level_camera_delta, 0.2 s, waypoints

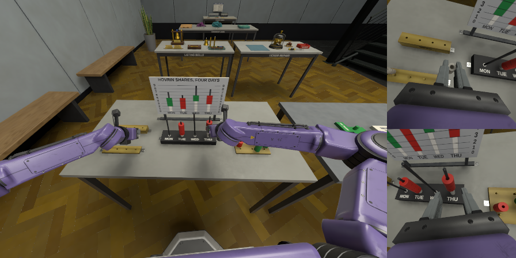R 99 458 445, -14 66 74, 98 0 19, 48. L -291 478 441, 2 68 74, 100 0 -2, 17. Base. Head -4 46. Camera 609, 0 72 69, 100 0 0

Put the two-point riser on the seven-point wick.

R540490460500499500500 L570470510500504500491 B500500500 E505500
